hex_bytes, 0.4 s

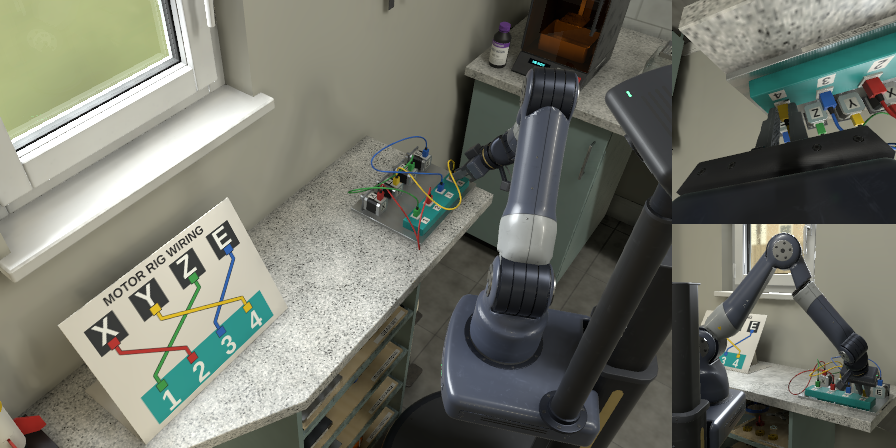R 327 1119 1308, -52 77 38, -60 -1 -80, 15. Base. Camera 1180, 0 71 71, 100 0 0

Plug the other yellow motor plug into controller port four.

7B47EE7B17F57BA7FEB00800800800
